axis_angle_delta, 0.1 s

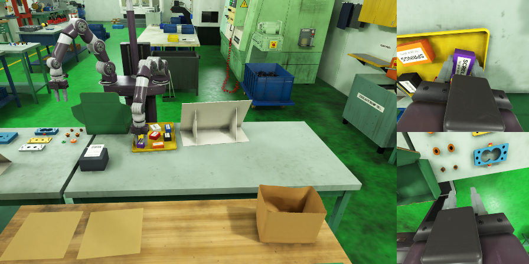R 323 -419 1061, 6 0 -100, 0 -100 0, 36. L 569 85 875, 0 0 -100, -19 -98 0, 44. Base. Camera 1906 307 1695, -87 8 -49, 8 100 2

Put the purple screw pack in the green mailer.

right position: 0.0 0.0 0.0; rotation: -0.14 0.98 0.17 0.1
left position: -0.1 0.0 -0.4; rotation: 0.11 0.11 0.99 0.5; gripper: 3.4
base: 0.0 0.0 0.0
